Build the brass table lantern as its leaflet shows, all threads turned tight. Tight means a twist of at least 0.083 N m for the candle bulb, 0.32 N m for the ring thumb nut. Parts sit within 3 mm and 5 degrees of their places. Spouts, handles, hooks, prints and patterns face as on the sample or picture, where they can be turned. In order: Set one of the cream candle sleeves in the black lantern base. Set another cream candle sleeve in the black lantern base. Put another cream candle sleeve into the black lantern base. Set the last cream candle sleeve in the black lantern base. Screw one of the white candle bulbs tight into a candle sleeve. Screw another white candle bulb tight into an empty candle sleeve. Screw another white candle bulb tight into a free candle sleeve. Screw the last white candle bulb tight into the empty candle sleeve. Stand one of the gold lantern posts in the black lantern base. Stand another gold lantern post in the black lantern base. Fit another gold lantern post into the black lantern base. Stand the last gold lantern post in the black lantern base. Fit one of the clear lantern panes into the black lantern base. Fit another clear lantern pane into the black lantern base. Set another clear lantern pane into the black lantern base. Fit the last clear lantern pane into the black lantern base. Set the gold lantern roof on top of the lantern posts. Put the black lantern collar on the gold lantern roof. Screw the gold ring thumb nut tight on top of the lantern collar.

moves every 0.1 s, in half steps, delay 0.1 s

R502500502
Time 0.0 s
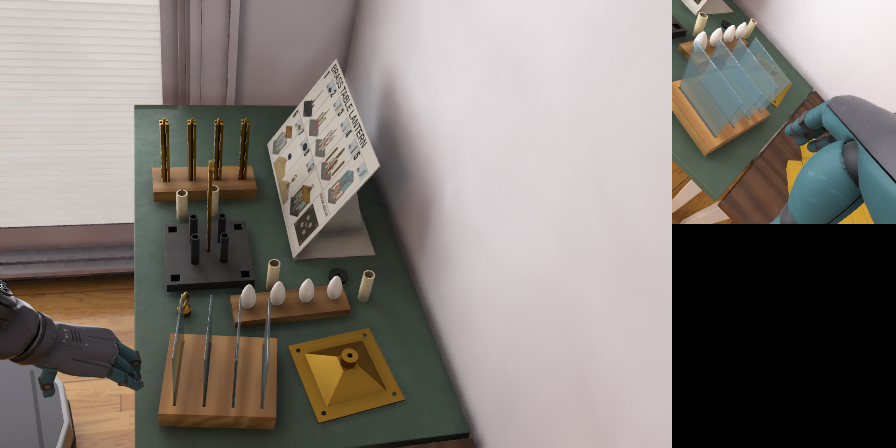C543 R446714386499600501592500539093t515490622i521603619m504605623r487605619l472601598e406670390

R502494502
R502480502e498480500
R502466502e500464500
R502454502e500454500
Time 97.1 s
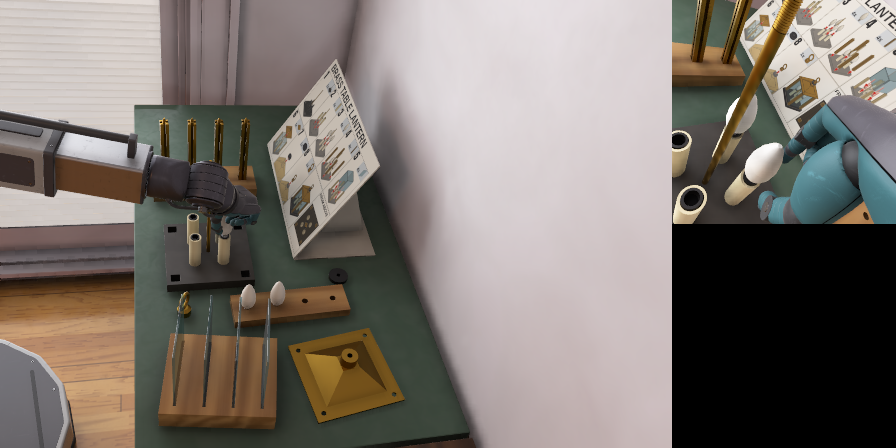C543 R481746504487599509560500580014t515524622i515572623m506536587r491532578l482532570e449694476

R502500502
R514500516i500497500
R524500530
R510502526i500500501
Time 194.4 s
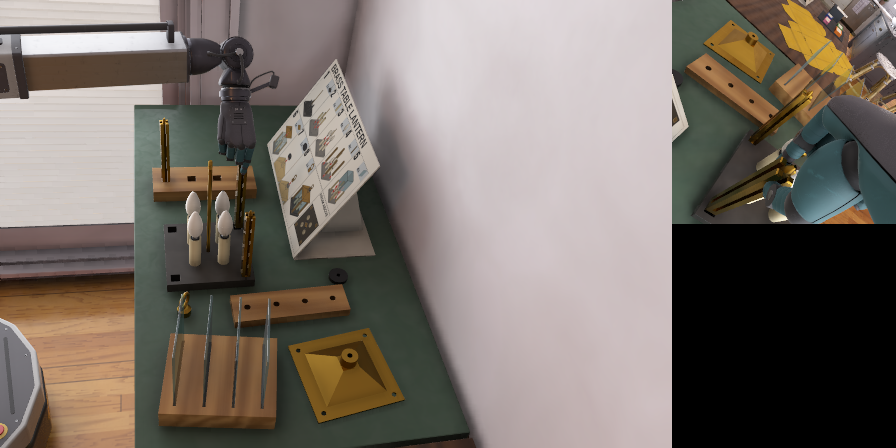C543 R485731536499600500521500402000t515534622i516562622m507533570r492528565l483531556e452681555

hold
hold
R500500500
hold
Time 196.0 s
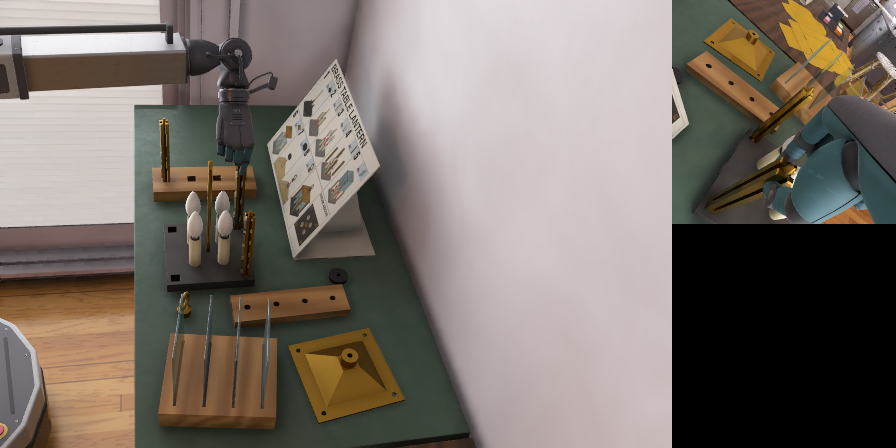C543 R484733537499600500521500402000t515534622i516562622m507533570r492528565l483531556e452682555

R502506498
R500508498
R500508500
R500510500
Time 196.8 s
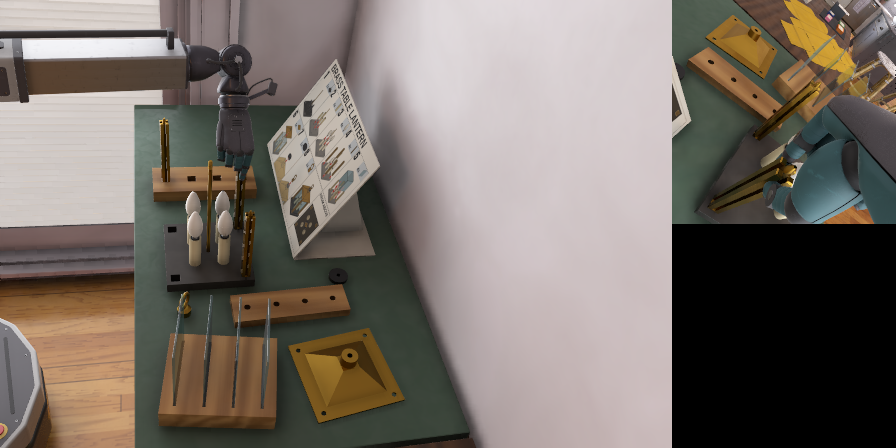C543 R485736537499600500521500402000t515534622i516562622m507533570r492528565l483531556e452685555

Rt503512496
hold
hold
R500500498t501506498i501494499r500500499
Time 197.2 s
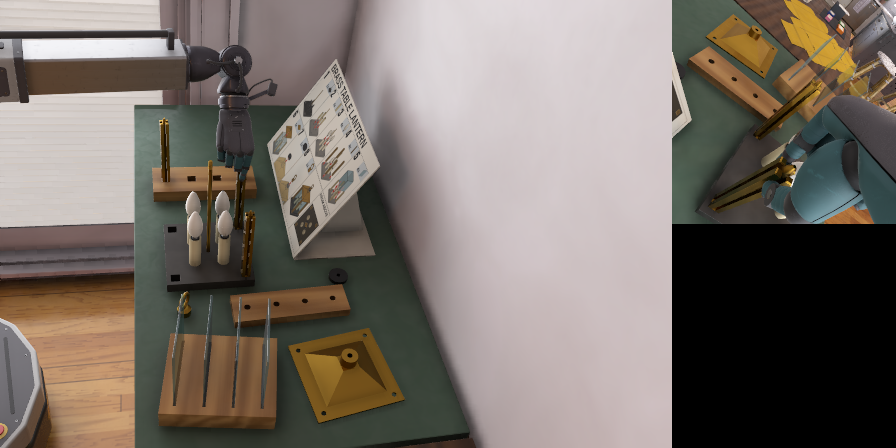C543 R485736537499600500521500402000t517534622i516562622m507533570r492528565l483531556e452686556

R500502498t499500500i500501500r500500499
Rr499500500
R500498500t500499500r499500500
R500482500t500499500i500501500r500500499
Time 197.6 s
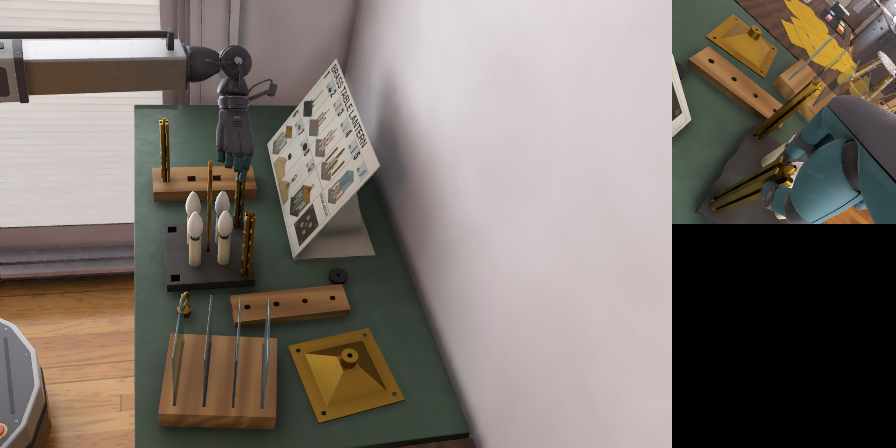C543 R484736537499600500521500402001t516532622i516564622m507533570r492528565l483531556e452686555

R500464500i500501500r500500499
R500456498t500495499i500505500m500500501r501500500l500500501
R498454500t499491499i499508500m500502505r500500504l500500502
R489456508t499492500m500501510r499502509l500500509
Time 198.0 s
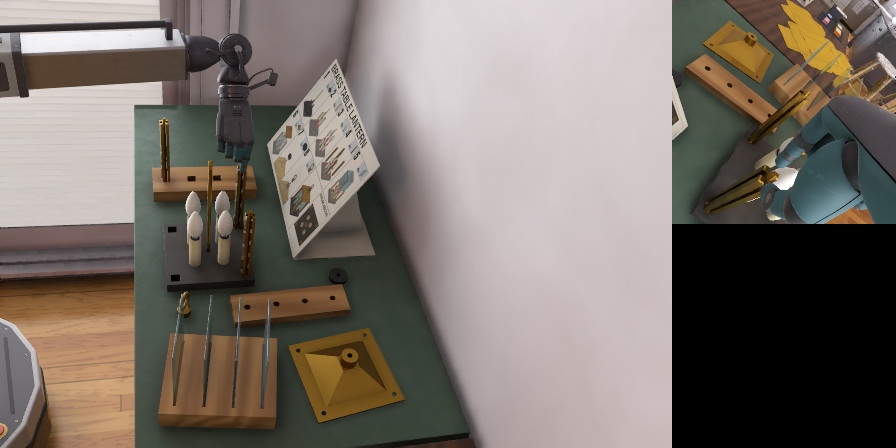C543 R484728537499600500521500402008t516528622i516568623m507533572r492528566l483531557e451678555

R475458520m500502512r499502508l500501510
R452460535i500501500r500501504l499501509
R432464548m500502504r500501503l499501506
R418472559m500501503r500501503
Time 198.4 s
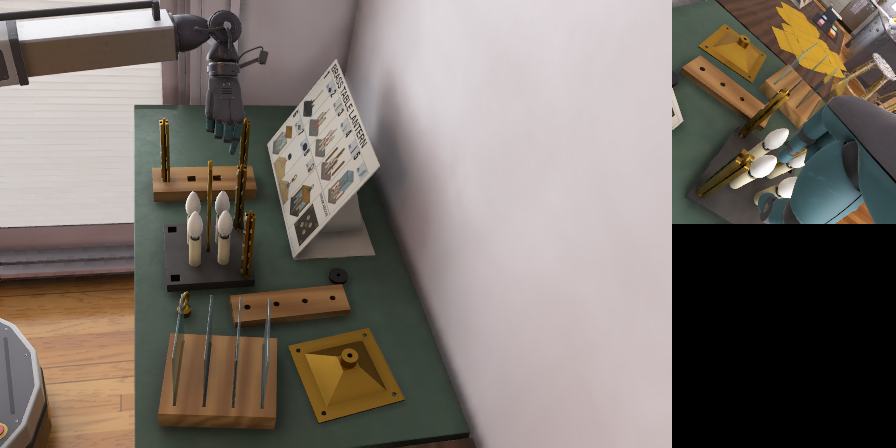C543 R474719545499600500521500402016t515523622i516572623m507535583r492530575l482532568e441670562

R414480562m499501503
R410488561l501501502
R408496561502500500500m500501502
R412504560
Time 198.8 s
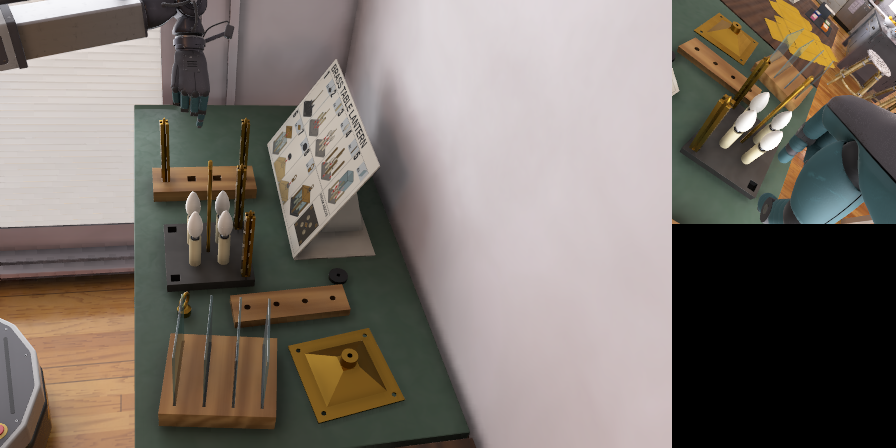C543 R454716558500600500521500402016t515523622i516572623m506536586r492531578l482532570e422668573

R419512555l500500501
R435524543
R455532530
R475536517
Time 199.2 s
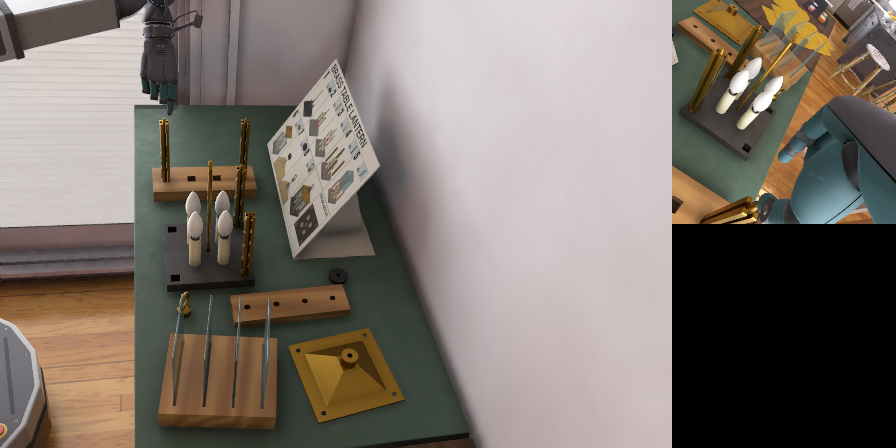C543 R439720568500600500521500402017t515523622i516572623m507537587r492531578l482532571e409672580

R491534507
R498520502
hold
hold
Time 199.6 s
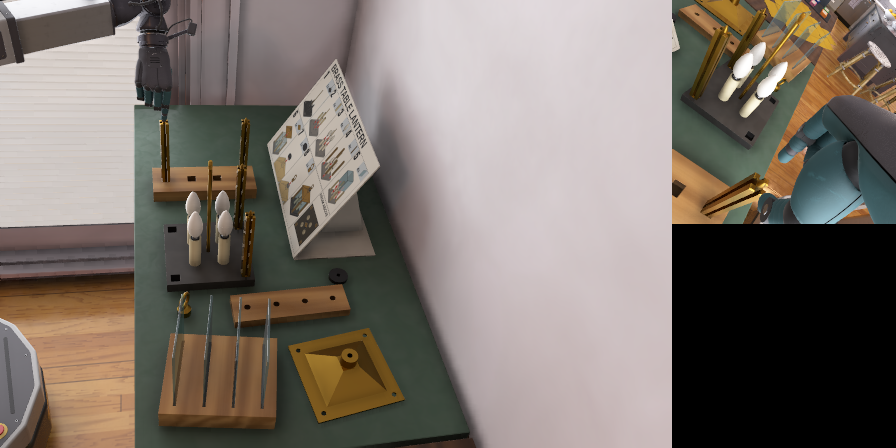C543 R437725569500600500521500402017t515523622i516572623m507537587r492531578l482532571e408675581

R502500498
hold
hold
hold
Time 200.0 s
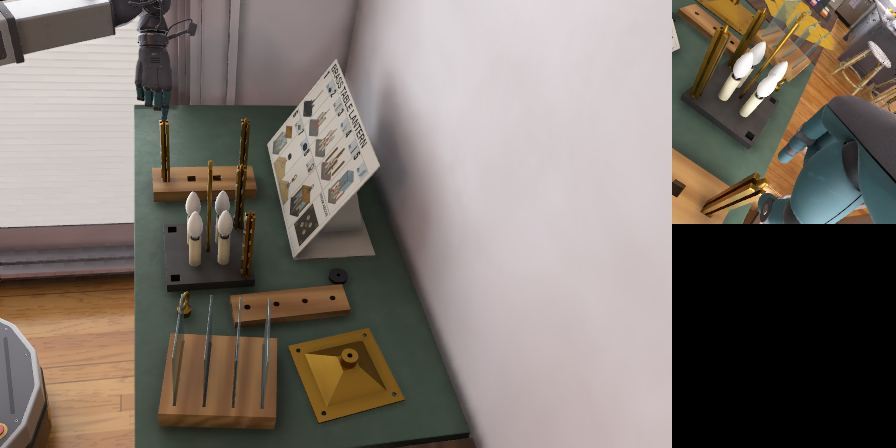C543 R437725569499600500521500402017t515523622i516572623m507537587r492531578l482532571e408675581

R502500498
hold
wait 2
R502518498500492502500t500501500i499502500
R504534501498484502500t500505500i499499500
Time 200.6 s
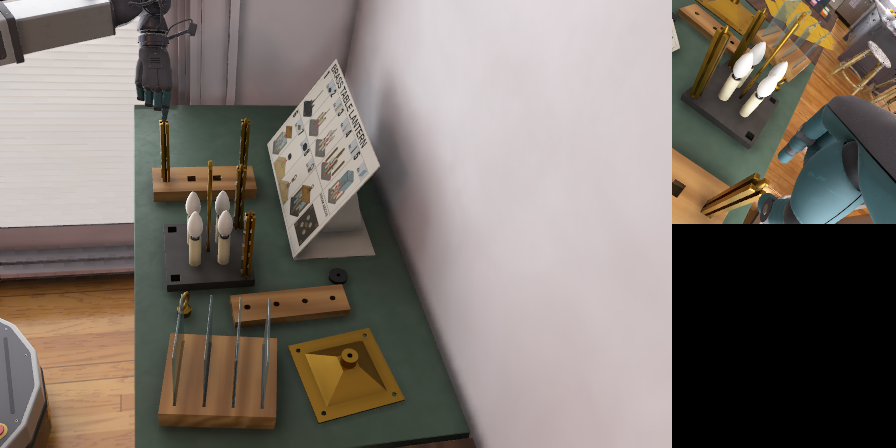C543 R438725569499600500522500402017t515523622i516572623m507537587r492531578l482532571e408677581

R504540501498488500500t500505500i500498500
R502540500t500505500i500497500
R502532498t500504500i500497500
R502520498t500504500i500497500
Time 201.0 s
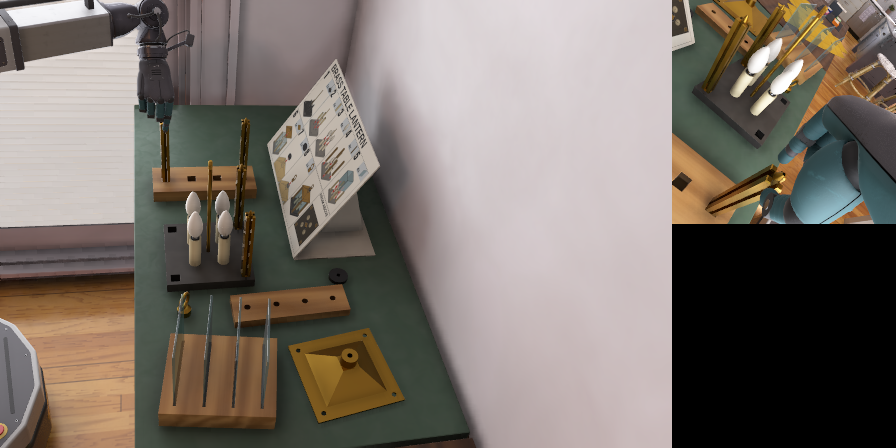C543 R438734570499600499528499404010t515528622i515570623m507537587r492531578l482532571e406684581

Rt500504500i500497500
Rt500504500i500496500
R502500498t500504500i501496500
Rt500504500i501496499
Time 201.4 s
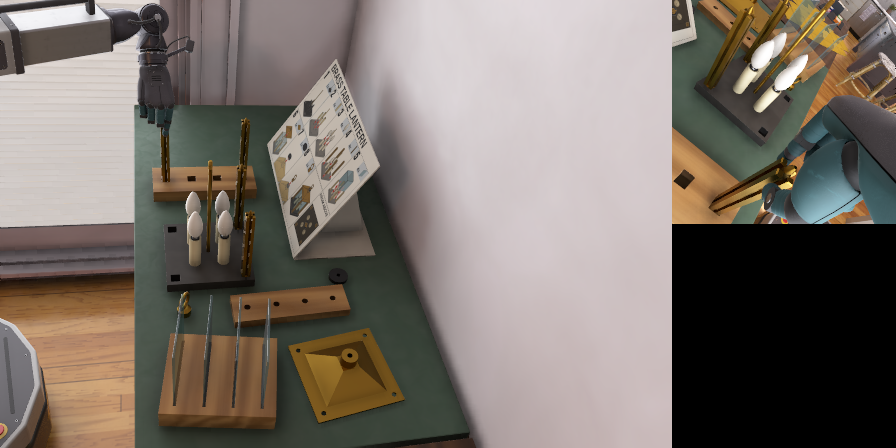C543 R438736570499600499528499404003t515533622i515566623m507537587r492531578l482532571e407685581

Rt500499500i500499500
Rt500503498i500496499m500499499l501500500
Rt501508497i501491499m500498496r500499496l501500497
Rt501512496i502488498l502499496
